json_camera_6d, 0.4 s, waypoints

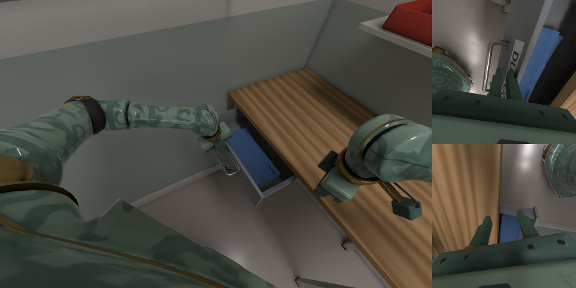R 271 98 408, 15 45 88, -70 68 -22, 50. L 25 19 656, 30 43 85, 84 -54 -3, 10. Base. Head 26 54. Camera 1302, 0 -58 -81
{"right": {"position": [0.271, 0.098, 0.408], "rotation": [0.702, 0.579, -0.415, -0.696, 0.683, -0.223], "gripper": 0.050}, "left": {"position": [0.025, 0.019, 0.656], "rotation": [-0.446, -0.725, 0.525, 0.842, -0.539, -0.028], "gripper": 0.010}, "base": [0.000, 0.000, 0.000], "head": [0.450, 0.949]}

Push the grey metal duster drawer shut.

{"right": {"position": [0.272, 0.098, 0.408], "rotation": [0.702, 0.579, -0.415, -0.696, 0.682, -0.224], "gripper": 0.050}, "left": {"position": [0.071, 0.001, 0.671], "rotation": [-0.446, -0.727, 0.521, 0.818, -0.568, -0.093], "gripper": 0.010}, "base": [0.000, 0.000, 0.000], "head": [0.451, 0.949]}
